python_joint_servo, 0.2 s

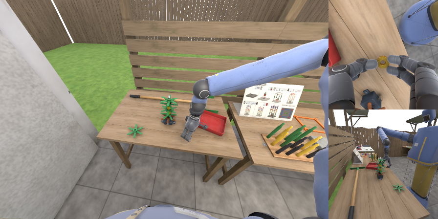R joints 108 37 -123 129 -63 0 37, 561 -161 52, -4 2 -100, -77 63 4, 21, tips 0 -24 159, 15 19 160, -15 19 160. Torso joints 628. Base. Head 1 43. Camera 139 -4 688, 73 2 -68, 2 -100 0
arm.servo_j([1.892, 0.642, -2.151, 2.253, -1.096, 0.000, 0.643])
arm.gripper.move(0.021)
arm.move_thumb(0.000, -0.024, 0.159)
arm.move_index(0.015, 0.019, 0.160)
arm.move_middle(-0.015, 0.019, 0.160)
torso.move(0.628)
base.move(0.000, 0.000, 0.000)
head.move(0.022, 0.750)

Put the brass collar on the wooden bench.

arm.servo_j([1.838, 0.644, -2.166, 2.237, -1.079, -0.057, 0.632])
arm.gripper.move(0.006)
arm.move_thumb(0.000, -0.017, 0.155)
arm.move_index(0.015, 0.013, 0.157)
arm.move_middle(-0.015, 0.013, 0.157)
head.move(0.020, 0.751)
